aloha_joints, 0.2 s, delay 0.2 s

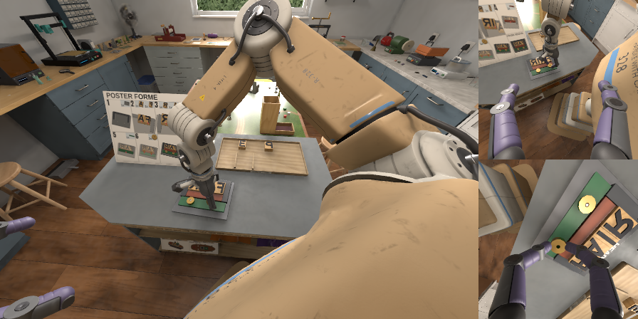R joints 114 11 -131 112 -49 9 -155, 344 -161 55, 0 0 -100, 94 -34 0, 20, tips 0 -19 146, 0 18 146. L joints 96 51 -44 144 -64 23 -134, 262 88 346, 13 -77 -63, -95 -28 16, 126, tips 0 75 146, 0 -74 147. Torso joints 517. Base. Head -42 47. Camera 80 -52 546, 51 -46 -73, -67 -74 0
[1.670, 0.897, -0.768, 2.518, -1.125, 0.404, -2.347, 1.00, 0.000, 0.075, 0.146, 0.000, -0.074, 0.147, 1.987, 0.196, -2.283, 1.951, -0.858, 0.154, -2.703, 0.16, 0.000, -0.019, 0.146, 0.000, 0.018, 0.146, 0.517, 0.000, 0.000, 0.000, -0.733, 0.816]

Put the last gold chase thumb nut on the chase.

[1.670, 0.897, -0.768, 2.518, -1.125, 0.404, -2.347, 1.00, 0.000, 0.075, 0.146, 0.000, -0.074, 0.147, 1.978, 0.202, -2.290, 1.959, -0.854, 0.132, -2.705, 0.04, 0.000, -0.010, 0.142, 0.000, 0.005, 0.141, 0.517, 0.000, 0.000, 0.000, -0.733, 0.816]
